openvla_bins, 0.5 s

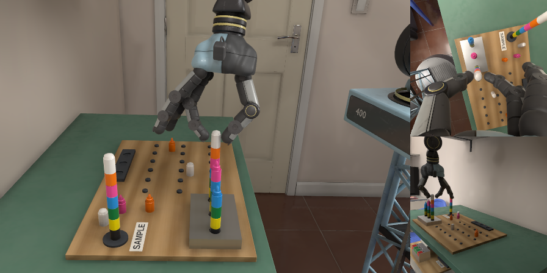R 21 -9 655, -12 98 13, -97 -14 19, 22, tips 0 -23 174, 30 101 173, 0 22 177, -30 101 173. Camera 425, 3 -92 -39

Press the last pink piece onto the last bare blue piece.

106 100 114 131 142 131 46 128 128 129 128 138 121 128 129 129 128 138 121
